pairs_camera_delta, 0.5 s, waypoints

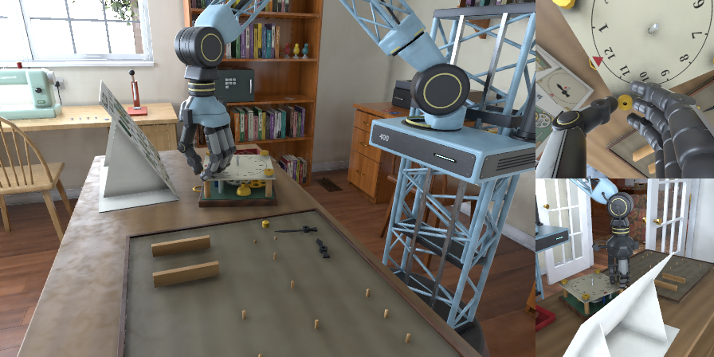R -153 -27 841, -2 93 38, 91 18 -38, 21, tips 0 -23 176, 30 16 177, 0 22 178, -30 15 177. Base. Camera 396, 2 -93 -38

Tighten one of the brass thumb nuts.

position x=+1 y=+0 z=+0 rotation rx=-1.2 ry=+52.6 rz=+21.5 grip=-14 thumb thumb_x=+0 thumb_y=+7 thumb_z=-2 index index_x=+0 index_y=+0 index_z=+0 middle middle_x=+0 middle_y=-6 middle_z=-2 ring ring_x=+0 ring_y=+0 ring_z=+0 | base forward=+0 left=+0 turn_left=+0.0
